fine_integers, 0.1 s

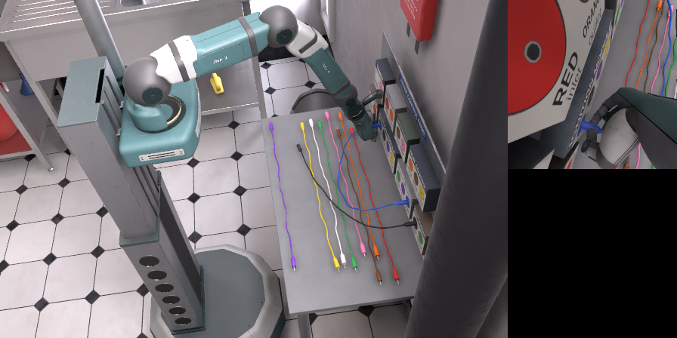R 677 186 109, 51 63 -59, -5 -66 -75, 0, tips 16 37 106, 18 58 108, 7 45 63. Camera 323 -976 1359, -4 64 -76, 99 -9 -13
67690,18573,10898,-22403,3286,-5914,0,1632,3670,10551,1828,5768,10835,673,4502,6281

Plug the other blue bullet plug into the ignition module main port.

68422,18649,11119,-22370,3229,-6009,0,2098,5914,8962,2385,3439,9112,670,4504,6270
